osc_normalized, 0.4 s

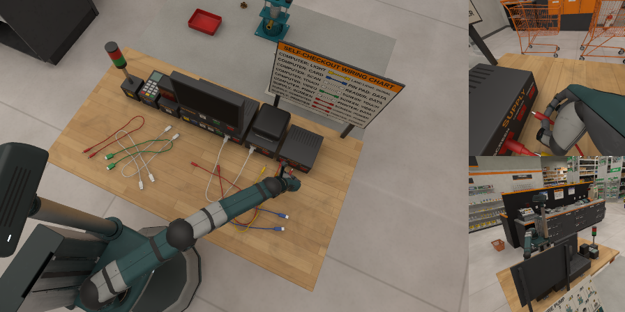R 478 692 878, -29 62 -73, 92 -2 -38, 0, tips 18 36 106, 20 56 108, 6 45 62. Base. Camera 422 265 2088, -15 31 -94, 90 43 0

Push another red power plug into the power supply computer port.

[-0.079, -0.165, 0.090, 0.182, -0.137, 0.002, 1.00, -0.003, 0.008, 0.002, 0.000, 0.000, 0.000, 0.000, 0.000, 0.007, 0.000, 0.000, 0.000]
